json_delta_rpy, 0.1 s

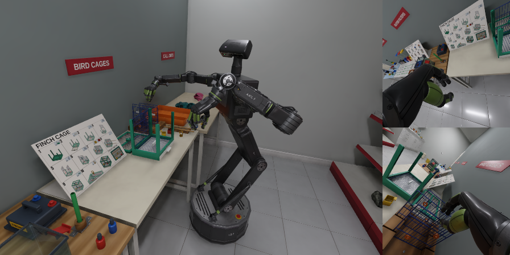R 551 -417 239, 28 31 -91, 44 80 41, 15, tips 15 32 124, 24 62 126, 6 62 125, -10 40 66, -21 39 59. L 374 408 355, -1 1 -100, -100 0 1, 23, tips 15 -28 124, 23 -65 126, 6 -66 125, -10 -40 66, -21 -38 59. Base. Camera 607 1142 691, -24 -88 -41, -97 24 5

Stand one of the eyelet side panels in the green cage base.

{"right": {"position": {"x": 1.2, "y": 1.9, "z": -3.1}}}
